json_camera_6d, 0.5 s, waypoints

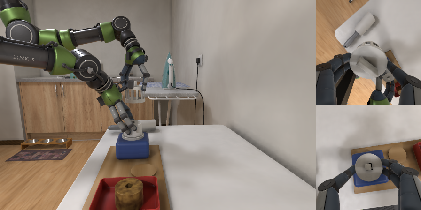R -87 66 614, 52 84 16, 1 18 -98, 51, tips 0 -34 145, 12 34 146, -12 34 147. L -94 -76 758, -3 98 20, 81 14 -57, 76, tips 0 47 145, 12 -45 147, -12 -45 147. Base. Camera 1028, 0 -98 -19
{"right": {"position": [-0.087, 0.066, 0.614], "rotation": [0.855, -0.511, -0.088, 0.008, 0.182, -0.983], "gripper": 0.051, "thumb": [0.000, -0.034, 0.145], "index": [0.012, 0.034, 0.146], "middle": [-0.012, 0.034, 0.147]}, "left": {"position": [-0.094, -0.076, 0.758], "rotation": [0.582, -0.146, 0.800, 0.813, 0.141, -0.566], "gripper": 0.076, "thumb": [0.000, 0.047, 0.145], "index": [0.012, -0.045, 0.147], "middle": [-0.012, -0.045, 0.147]}, "base": [0.000, 0.000, 0.000]}

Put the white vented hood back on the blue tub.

{"right": {"position": [-0.097, 0.069, 0.614], "rotation": [0.725, -0.680, -0.105, 0.072, 0.226, -0.971], "gripper": 0.062, "thumb": [0.000, -0.041, 0.145], "index": [0.012, 0.042, 0.147], "middle": [-0.012, 0.041, 0.147]}, "left": {"position": [-0.094, -0.076, 0.758], "rotation": [0.575, -0.146, 0.805, 0.818, 0.140, -0.559], "gripper": 0.061, "thumb": [0.000, 0.021, 0.142], "index": [0.012, -0.025, 0.145], "middle": [-0.012, -0.025, 0.145]}, "base": [0.000, 0.000, 0.000]}
